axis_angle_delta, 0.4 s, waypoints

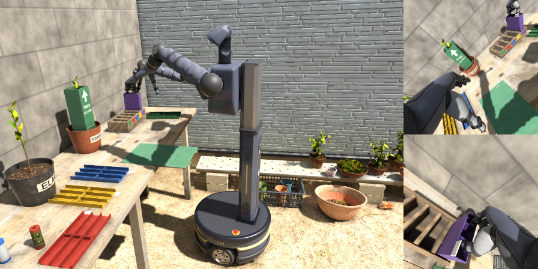R 762 -64 191, -2 -2 -100, 98 18 -2, 22, tips 15 20 124, 15 70 125, 6 45 63, -11 42 56, -22 42 51. L 318 411 351, 0 0 -100, -100 0 0, 96, tips 15 12 123, 21 -106 124, 4 -106 125, -13 -107 122, -28 -104 102. Base. Camera -461 1580 688, 36 -85 -39, -93 -38 -4

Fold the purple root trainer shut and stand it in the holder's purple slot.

right position: 0.0 0.1 -4.3; gripper: 0.7; thumb: 0.0 0.9 -0.1; index: 0.0 -0.8 -0.2; middle: 0.0 0.0 0.1; ring: 0.0 0.0 0.0; little: 0.0 -0.1 0.1
left position: 0.0 0.0 0.0
base: 0.0 0.0 0.0
